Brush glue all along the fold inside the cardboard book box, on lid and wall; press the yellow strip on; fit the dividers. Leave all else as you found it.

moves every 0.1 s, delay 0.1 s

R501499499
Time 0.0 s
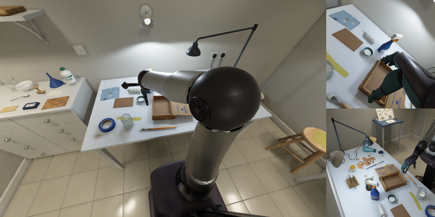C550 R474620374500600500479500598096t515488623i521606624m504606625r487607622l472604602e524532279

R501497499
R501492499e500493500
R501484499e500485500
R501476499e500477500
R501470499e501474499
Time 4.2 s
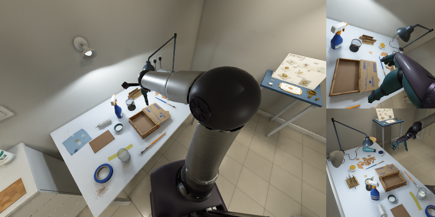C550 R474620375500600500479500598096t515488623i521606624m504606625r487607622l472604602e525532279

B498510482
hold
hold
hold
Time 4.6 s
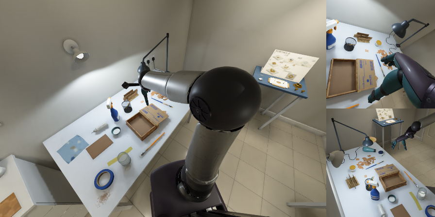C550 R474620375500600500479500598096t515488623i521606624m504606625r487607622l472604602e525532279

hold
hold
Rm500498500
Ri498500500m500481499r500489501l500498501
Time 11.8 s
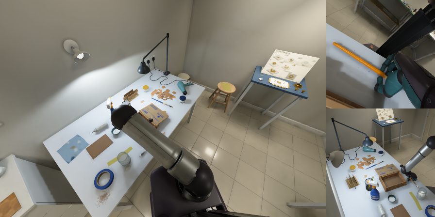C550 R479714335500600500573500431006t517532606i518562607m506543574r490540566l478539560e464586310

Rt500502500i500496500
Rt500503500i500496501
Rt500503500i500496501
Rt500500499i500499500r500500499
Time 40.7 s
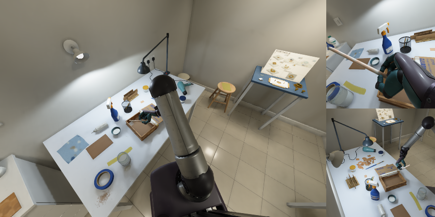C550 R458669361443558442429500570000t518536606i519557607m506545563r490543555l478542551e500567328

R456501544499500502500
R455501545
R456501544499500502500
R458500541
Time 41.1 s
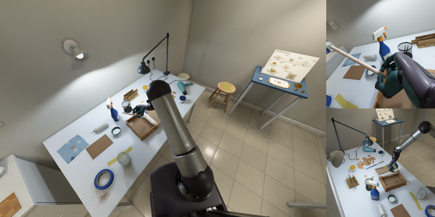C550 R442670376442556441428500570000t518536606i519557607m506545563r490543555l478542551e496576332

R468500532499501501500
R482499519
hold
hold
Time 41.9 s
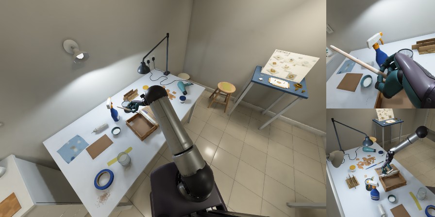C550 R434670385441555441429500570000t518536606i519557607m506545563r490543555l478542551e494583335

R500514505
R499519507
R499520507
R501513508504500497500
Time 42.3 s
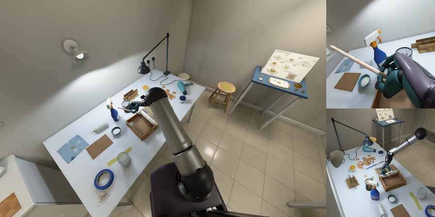C550 R433675387442555440429500570000t518536606i519557607m506545563r490543555l478542551e493588337

R504507508507500494500
R508501502
R512499494
R515499488
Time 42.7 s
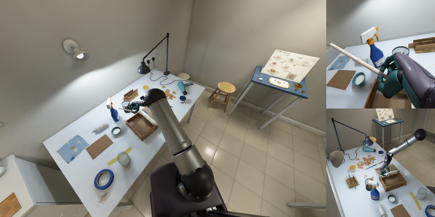C550 R435678388445561444429500570000t518536606i519557607m506545563r490543555l478542551e493587336

R516499486
R516499485e500491496
R515499485
R515499485
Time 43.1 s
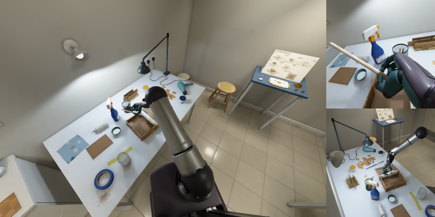C550 R439678384444562444429500570000t518536606i519557607m506545563r490543555l478542551e493584335

R516499486
R516499486
R516499486
R515499485
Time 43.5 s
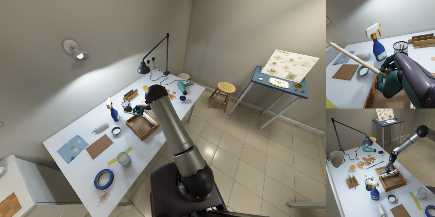C550 R445678379444562444429500570000t518536606i519557607m506545563r490543555l478542551e494581334

R514498485
R507494483
R501489481
R501480479499500501500
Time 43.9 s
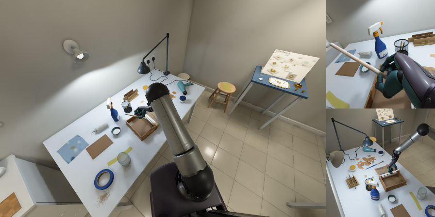C550 R448677374444562444429500570000t518536606i519557607m506545563r490543555l478542551e495578333

R508474477
R520478470500499500500
R529486462502499498500
R535494455504499496500
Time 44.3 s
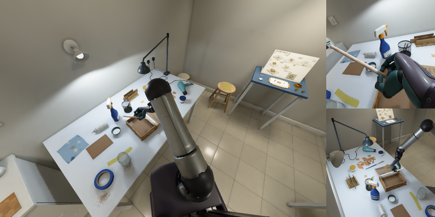C550 R453669364445562444429500570000t518536606i519557607m506545563r490543555l478542551e497567327

R536498453504500495500
R535499455504500495500
R530500460503499496500
R520500473502499498500
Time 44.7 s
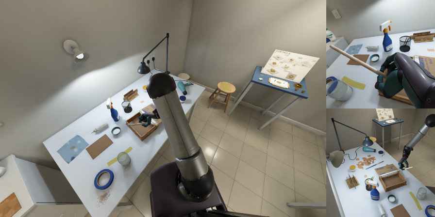C550 R463669351448567448429500571000t518536606i519557607m506545563r490543555l478542551e500560322

hold
R504499496
hold
hold
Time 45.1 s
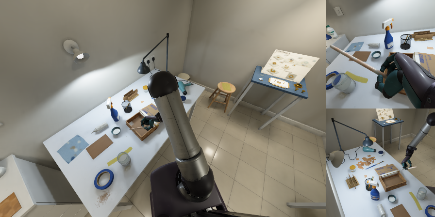C550 R467669346449568448429500570000t518536606i519557607m506545563r490543555l478542551e501557320

R513500488
R525502476
R534503467e509497500
R535503466e509498502
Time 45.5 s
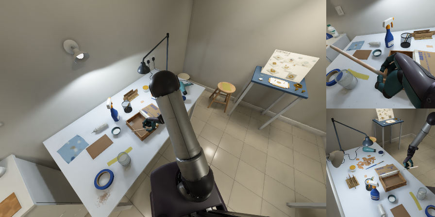C550 R472670341449568448429500570000t518536606i519557607m506545563r490543555l478542551e502557320

R524502476
R513500487
hold
hold
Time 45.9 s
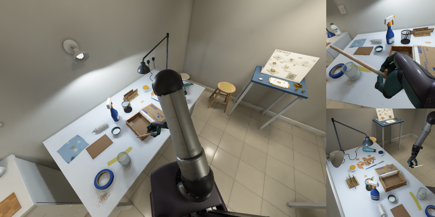C550 R479670334449568448429500570000t518536606i519557607m506545563r490543555l478542551e505556321

hold
R501495500503492502500
R500491501505485504500
R500488501506480506500
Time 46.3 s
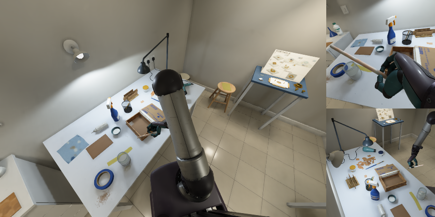C550 R479670334450569447426498567000t518536606i519557607m506545563r490543555l478542551e505556321

R500488501506478507500
R501492501506477507500
R501498502507477507500
R501504502507478507500
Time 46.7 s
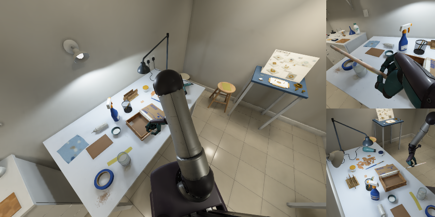C550 R479666334461570440410486541000t518536606i519557607m506545563r490543555l478542551e505558323

R500509502507478507500
R500511501506478507500
R499512500506477507500
R499512499506477507500
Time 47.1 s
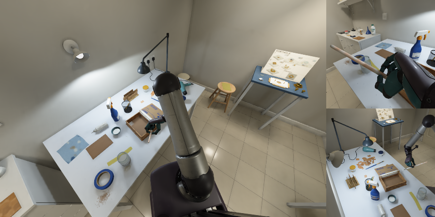C550 R479669335471572437404477518000t518536606i519557607m506545563r490543555l478542551e504563327

R500512499507478507500
R500512499507478507500
R500512500507478507500
R499512500507478506500t502514493i503486491
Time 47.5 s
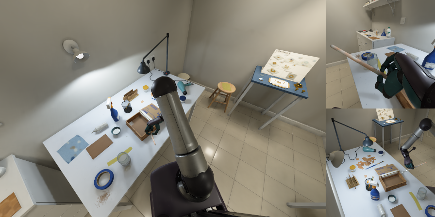C550 R479674335482575436405469490000t518536606i519557607m506545563r490543555l478542551e502569331

R499512499507478506500
R499512499507478506500
R500512499506477507500
R500512499506477507500
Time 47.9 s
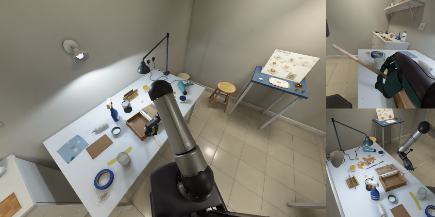C550 R479678335493579439414464463000t518536606i519556607m506545563r490543555l478542551e499575333

R500512499507477507500
R500512498507478506500
R500512498507478506500
R500512498507478506500
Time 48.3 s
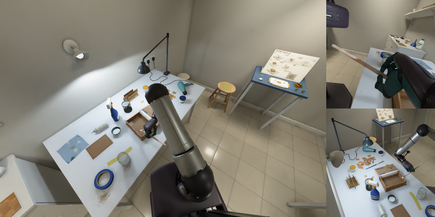C550 R479684335504584446433462436000t518536606i519556607m506545563r490543555l478542551e493580333

R500512499507478507500
R500512499507477507500
R500512499507477507500
R500512498506477506500
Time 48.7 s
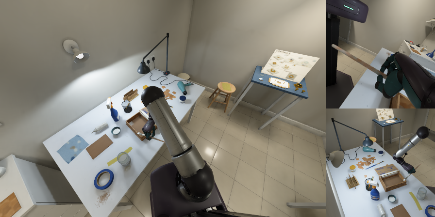C550 R479688335510589455456463418000t518536606i519556607m506545563r490543555l478542551e489582332

R501512498506478506500
R501512498507478506500
R501512498507478507500
R500512498507477507500e483502488
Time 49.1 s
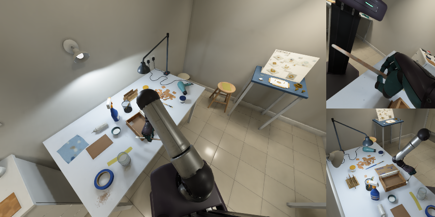C550 R480693335514593465482468407000t518536606i519556607m506545563r490543555l478542551e484584329

R501512498507477507500e475504482
R501512498507477506500e468506475
R501512497507478506500e465507470
R501512497507478506500e465509468
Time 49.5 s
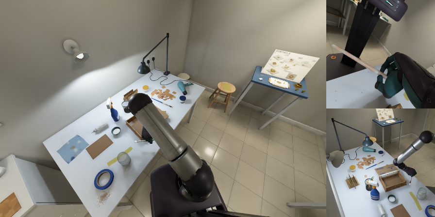C550 R480697335514596475507474404000t518536606i519556607m506545563r490543555l478542551e478584324

R502512498507478507500e466509466
R502512498507477507500e468509464
R502512498507477507500e473507466
R501512498507477506500e475508466
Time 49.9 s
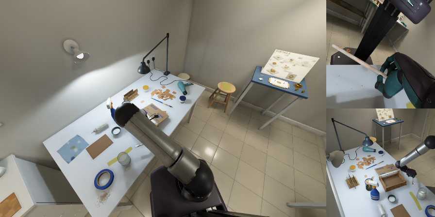C550 R480702335511599488538485409000t518536606i519556607m506545563r490543555l478542551e464588310

R502512499507478506500e479506468
R502514499507478506500e481508470
R502517498506478506500e482510470
R501521498505483505500e485514478
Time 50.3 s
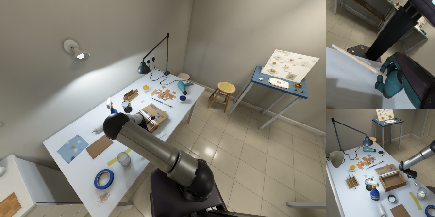C550 R480707335506600497559494419000t518536606i519556607m506545563r490543555l478542551e459589302

R501523498504488504500
R502517499
R501509499
hold
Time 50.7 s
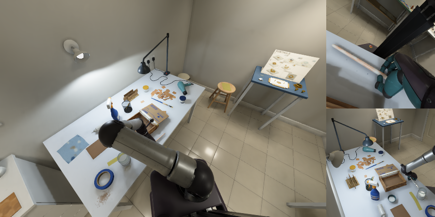C550 R480714335502600501569500428000t518536606i519556607m506545563r490543555l478542551e455594297

hold
hold
Rt500507497i501492496
Rt500499500i500499500
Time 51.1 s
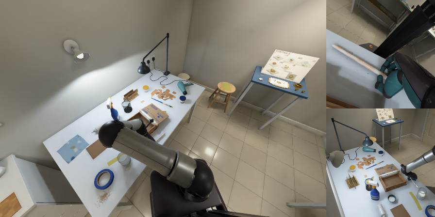C550 R480714335502600502569500428000t518536606i519556607m506545563r490543555l478542551e454594297

Rt500498500i500502500
Rt501496501i500504500
Rt500492500i499510499m500499503r500499502l500499501
Rt499491501i498510500m500499507r500498506l501497503
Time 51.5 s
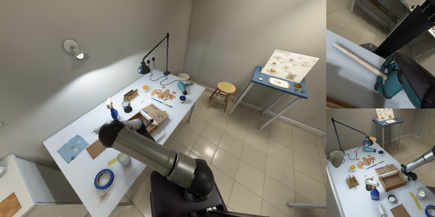C550 R480714335502600502569500428008t519530607i518561607m506545563r490543556l478542551e454594297

Rt499496499i499506500m500498507r500499504l501498506
Rm500499507r501498504l501499504
R501492500m500500505r500499505
R501478500l500500502
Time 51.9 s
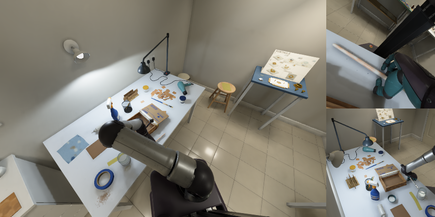C550 R480714335502600502569500428014t518526606i517568607m506543572r490540561l478540556e454594297

R501465499
R501458499m500500501r500500502
R502464499l501500502
R501478500
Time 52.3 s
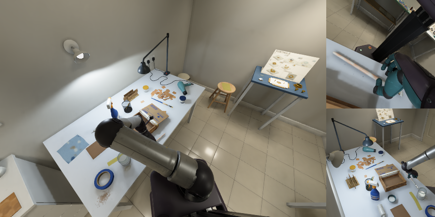C550 R480701335502600502569500428014t518526606i517568607m506543574r490540566l478540558e457585293

hold
Rl500499501
hold
hold
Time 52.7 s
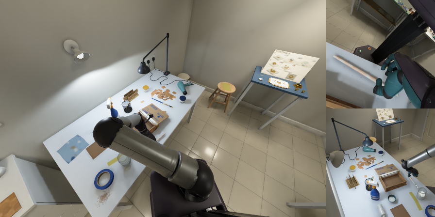C550 R480699335502600502569500428014t518526606i517568607m506543574r490540566l478539560e457583292

Ri500500501
Rt500498504i499504506
Rt500488514i497515515
Rt500474518i498529516
